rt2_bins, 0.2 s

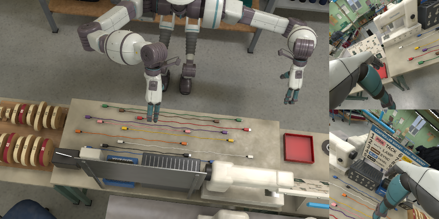R 828 -33 418, 0 0 -100, 100 0 0, 119, tips 21 -14 152, 30 130 154, 6 130 155. L 549 606 212, -7 -6 -100, -97 -21 9, 119, tips 21 14 152, 30 -130 154, 6 -130 154. Base. Camera 1466 73 1757, -42 -4 -91, -13 99 1

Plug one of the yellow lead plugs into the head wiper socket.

0 128 128 128 128 128 128 0 128 128 128 128 128 128 128 128 128 138 122 119 128 128 128 0 128 128 128 128 128 128 128 128 128 128 128 128
